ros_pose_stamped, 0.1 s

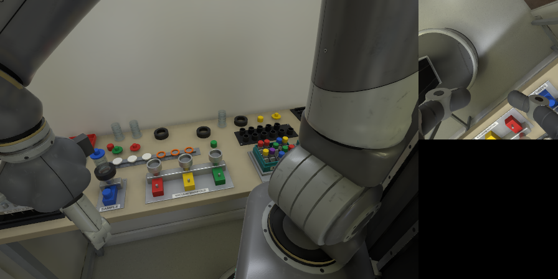R 428 95 207, 1 -2 -100, 93 -36 1, 44, tips 0 -34 169, 30 118 163, 0 34 172, -30 117 163. Base. Camera 155 247 554, 22 -75 -62, -97 -25 -4
pose: {position: {x: 0.4276, y: 0.0950, z: 0.2067}, orientation: {x: 0.826, y: 0.563, z: 0.000, w: 0.009}}
gripper: {position: 0.0445}
thumb: {thumb_x: 0.0000, thumb_y: -0.0336, thumb_z: 0.1690}
index: {index_x: 0.0303, index_y: 0.1178, index_z: 0.1629}
middle: {middle_x: 0.0000, middle_y: 0.0342, middle_z: 0.1719}
ring: {ring_x: -0.0303, ring_y: 0.1169, ring_z: 0.1629}
base: {forward: 0.0000, left: 0.0000, turn_left: 0.000}

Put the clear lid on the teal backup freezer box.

pose: {position: {x: 0.4276, y: 0.0950, z: 0.2068}, orientation: {x: 0.826, y: 0.563, z: 0.000, w: 0.009}}
gripper: {position: 0.1475}
thumb: {thumb_x: 0.0000, thumb_y: -0.0890, thumb_z: 0.1771}
index: {index_x: 0.0303, index_y: 0.0943, index_z: 0.1771}
middle: {middle_x: 0.0000, middle_y: 0.0855, middle_z: 0.1794}
ring: {ring_x: -0.0303, ring_y: 0.0924, ring_z: 0.1772}
base: {forward: 0.0001, left: 0.0000, turn_left: 0.000}
